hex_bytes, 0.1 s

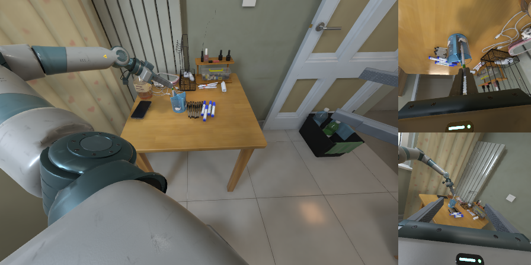R 340 179 269, -69 7 72, 68 -30 67, 128. L -158 405 693, 63 68 37, -51 0 86, 9. Camera 569, 0 75 66, 100 0 0

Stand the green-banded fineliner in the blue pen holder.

8008008008008008000008407FF842800800800FFE
